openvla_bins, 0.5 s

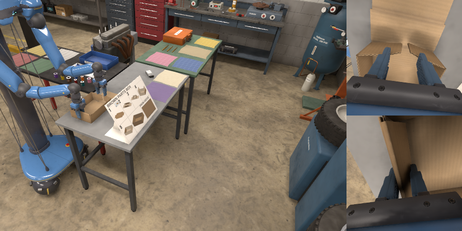R -660 -1 1628, -6 78 62, 39 -56 73, 26. L -560 -175 1783, -5 78 62, 92 28 -27, 53. Base. Camera 1093, 6 -78 -62

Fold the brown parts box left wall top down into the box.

128 119 118 128 128 128 54 128 128 128 128 128 128 152 128 128 128
